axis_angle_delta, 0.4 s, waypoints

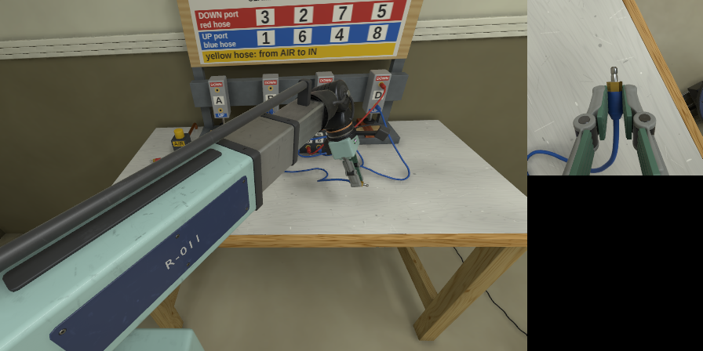R 544 -453 131, -19 -38 -91, -89 45 1, 13. Base. Camera 27 -236 563, 78 4 -62, 2 -100 -5

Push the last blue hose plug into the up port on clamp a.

position: 7.2 11.0 1.2; rotation: 0.01 -0.02 1.00 28.4; gripper: 0.0
base: 0.0 0.0 0.0
